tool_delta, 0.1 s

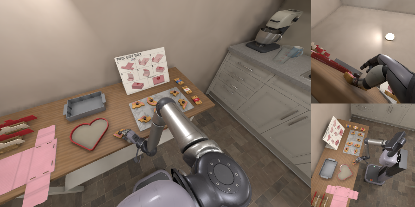R -208 625 242, -83 46 31, -31 -85 43, 19, tips 13 17 104, 13 60 106, 5 37 62, -8 34 55. Base. Camera 661, 0 79 62, 100 0 0

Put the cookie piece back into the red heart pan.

R499497486t500501500i500500500m500500500r500500499 B500500500
